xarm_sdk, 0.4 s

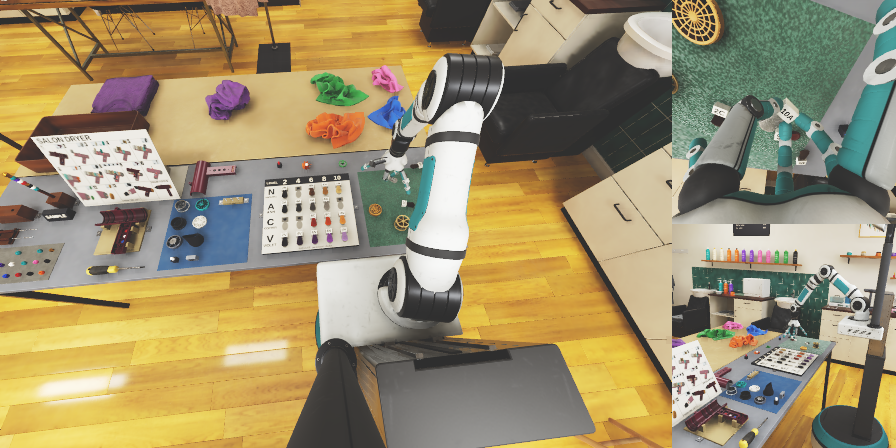R 594 -110 880, 0 1 -100, 77 -63 -1, 23, tips 0 -15 148, 111 -36 130, 12 20 147, -10 18 146, -111 -36 130. Base. Camera 4 180 1688, 42 -4 -90, -10 -100 0
arm.set_servo_cartesian([593.8, -110.1, 879.7, -179.6, -0.5, 50.6])
arm.set_gripper_position(124)
arm.move_thumb(0.0, -14.9, 148.3)
arm.move_index(111.0, -36.3, 129.6)
arm.move_middle(12.4, 19.6, 147.0)
arm.move_ring(-10.4, 17.7, 145.9)
arm.move_little(-111.5, -36.3, 129.5)
base.move(0.0, 0.0, 0.0)

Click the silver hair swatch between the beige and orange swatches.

arm.set_servo_cartesian([560.2, 10.2, 880.0, -179.1, -1.1, 19.9])
arm.set_gripper_position(43)
arm.move_thumb(0.0, 10.7, 132.0)
arm.move_index(111.6, -36.6, 129.0)
arm.move_middle(1.4, 1.0, 135.1)
arm.move_ring(-1.3, -0.3, 134.8)
arm.move_little(-111.2, -36.1, 129.5)
base.move(-0.1, 0.0, 0.0)
